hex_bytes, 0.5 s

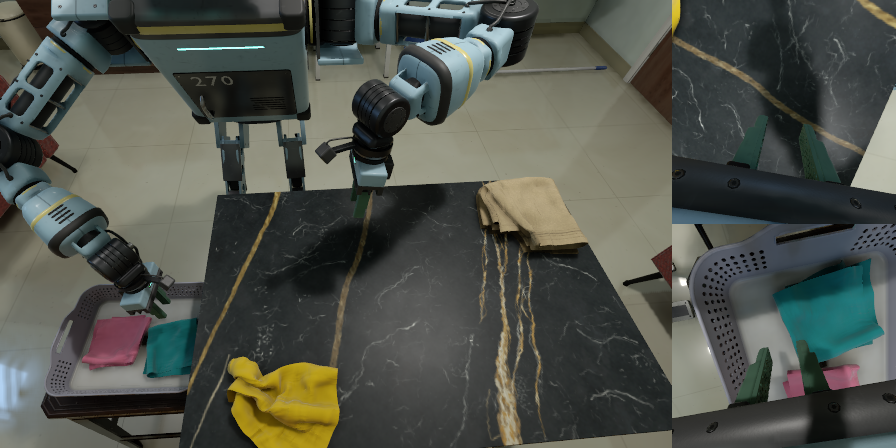R -427 846 345, 13 99 -9, 6 -10 -99, 29. L 49 549 445, -12 98 -13, -9 12 99, 37. Base. Camera 1471, 1 81 58, 100 -1 0

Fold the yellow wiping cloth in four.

8478D13838AF8027FBB16800800800800800800AA5800800800
